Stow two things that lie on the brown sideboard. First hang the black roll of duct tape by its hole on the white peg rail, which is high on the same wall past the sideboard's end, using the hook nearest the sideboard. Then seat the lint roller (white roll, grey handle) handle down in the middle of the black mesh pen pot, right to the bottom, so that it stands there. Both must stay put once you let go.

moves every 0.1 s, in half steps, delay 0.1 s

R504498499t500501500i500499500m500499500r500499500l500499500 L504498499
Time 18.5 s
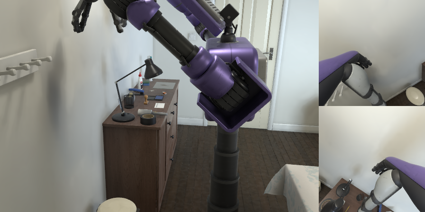C518 R468545824500600500401500516168t526482716i537682718m507683719r478684713l451681680e591552836 L431538658500600500599500484168t526519716i537318718m507317719r478316713l451319680e480499536

R499510490500502500500t500509501i500491501m500491500r500491500l500494504 L502496487
R493526477502506501500i500492501m500488500r500488500l500492504 L502494466501500502500
R488550460502510501500t500508501i500494500m500490500r500495500 L502490437501500504500
R483566442502514501500t500504500i500496500r500496500 L501486412499500504500
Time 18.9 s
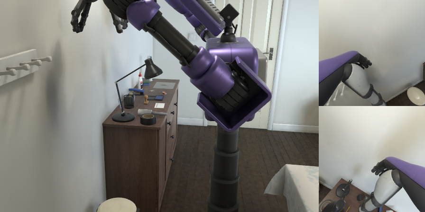C518 R466551820499600501402499521155t526491717i537673719m507672719r478674713l451673684e592554837 L430537651498600499599502484168t526519716i537318718m507317719r478316713l451319680e480500529

R481578437502516501500t500507501m500499500l500499501 L502484399
R479582435503514503500t500501500i500499500l500504498 L501484398498500501500
R479586435502514501500i500499500l500499501e477500499 L498486396498498501500
R479586435501514502500 L500486396496498501500
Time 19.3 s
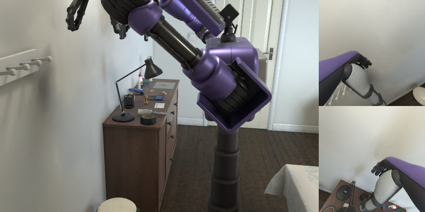C518 R461570806498600506406496534150t526494718i537670719m507671719r478671713l451672685e592558838 L430534629494600500599506484168t526519716i537318718m507317719r478316713l451319680e483503508

R481584437501514502500 L502484393496500501500e508524427
R483584436501514502500 L504484394498500501500e512526428
R483586436501514504500 L504484394498500501500e511530430
R483586434501514504500 L504486394496498501500e510534435
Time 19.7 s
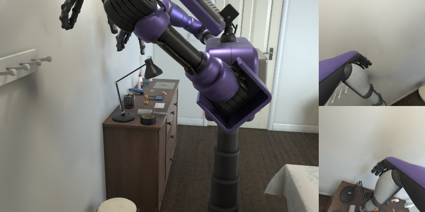C518 R456589792496600508412492546150t526494718i537669719m507671719r478671713l451671685e588559838 L430531606491600500598509484168t526519716i537318718m507317719r478316713l451319680e488508488

R485586436501512504500 L502484395498498501500e512534436
R488588437499512504500 L504486394498500501500
R488588439499514504500 L506484394498500501500
R489590441497514505500e422492481 L506486394498500501500
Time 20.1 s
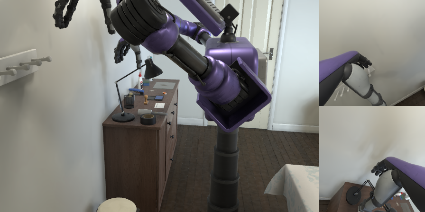C518 R452609779492599511418487556150t526494718i537670719m507671719r478671713l451671685e577558836 L430528583489599501598511484168t526519716i537318718m507317719r478316713l451319680e495515470

R489592443497514505500 L504486394500500500500
R492592446495514506500 L504486394500500500500e521542446
R495594449495514504500 L506486394500500500500e525540449
R497596453495514504500 L509486395500500500500e525542451
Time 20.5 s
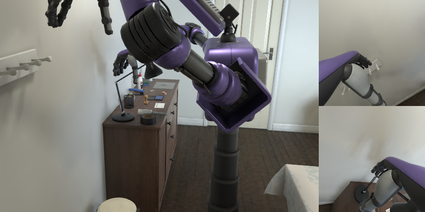C518 R450630767489599510427485566150t526494718i537670719m507671719r478671713l451671685e563558832 L431526560487599503598513483168t526519716i537318718m507317719r478316713l451319680e504525454

R498598457493516506500 L509486395501502502500
R503600460492516507500e424530475 L506488394502502501500
R509602466491518505500e428536475 L508488393502500501500
R515602475489522505500e434542476 L510488393502500501500
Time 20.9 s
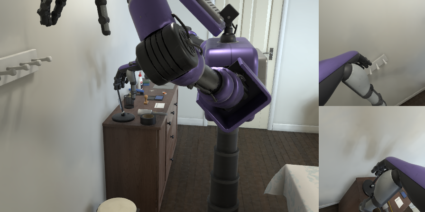C518 R450652758485599507438484577150t526494718i537670719m507671719r478671713l451671685e548564828 L432524536485599506597515481168t526519716i537318718m507317719r478316713l451319680e514536441

R525602484488524508500 L511486395502502501500
R534600496486526508500 L511486397502502499500
R546592516485530506500e489560499 L512486400502500499500
R553580532485532506500e511546507 L512486407500500500500
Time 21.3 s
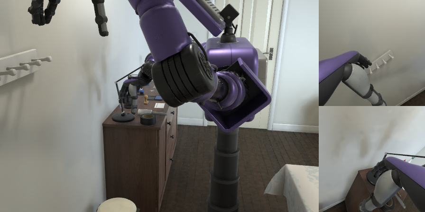C518 R456674757479598502457489590150t526494718i537670719m507671719r478671713l451671685e543576827 L434521514485598510597517480168t526519716i537318718m507317719r478316713l451319680e523546433

R560564549487534504500 L510488422
R567552564490534501500 L508490443
R566540576492532500500 L506492471498498501500
R569530584494530500500e568516524 L504496493
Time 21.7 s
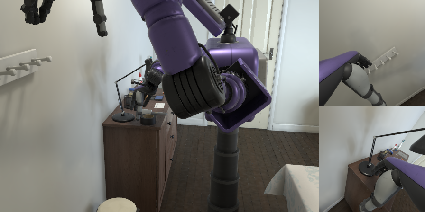C518 R469687770475597499482497598150t526494718i537670719m507671719r478671713l451671685e557584833 L436520500485598511596517480168t526519716i537318718m507317719r478316713l451319680e526551430

R568520582496528499500e564508519
R565512579498526499500e558504514
R553508566499522498500
R539504549501514498500
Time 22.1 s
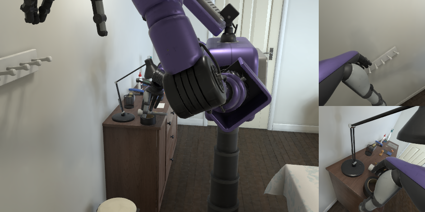C518 R482691787474596499501501600150t526494718i537670719m507671719r478671713l451671685e577586839 L436520501484598510596517480168t526519716i537318718m507317719r478316713l451319680e526550430

R525500528503508497500
R509498510503504497500
hold
hold
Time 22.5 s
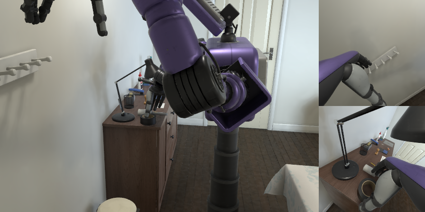C518 R485691791475597501505501600150t526494718i537670719m507671719r478671713l451671685e581586839 L436520500484598509596517480168t526519716i537318718m507317719r478316713l451319680e526550430

hold
hold
L506496498
R504496501 L506494498
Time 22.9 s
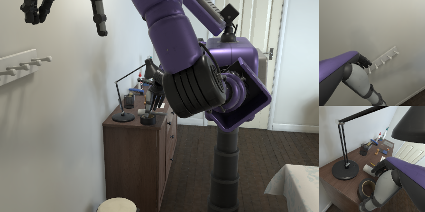C518 R485691791475597501505500600150t526494718i537670719m507671719r478671713l451671685e580586839 L436520500484598509596517480168t526519716i537318718m507317719r478316713l451319680e526550430

L506494500
hold
L506498500
hold
